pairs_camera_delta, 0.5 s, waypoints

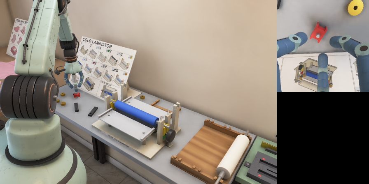R -344 -32 1250, 1 87 49, -31 -46 83, 37, tips 0 -36 147, 18 10 147, -19 11 147. Base. Camera 644, 0 -87 -49

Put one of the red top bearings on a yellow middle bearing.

position x=-1 y=+17 z=+9 rotation rx=+0.0 ry=-0.7 rz=+0.2 grip=-1 thumb thumb_x=+0 thumb_y=-1 thumb_z=+0 index index_x=+0 index_y=+0 index_z=+0 middle middle_x=+1 middle_y=+0 middle_z=+0
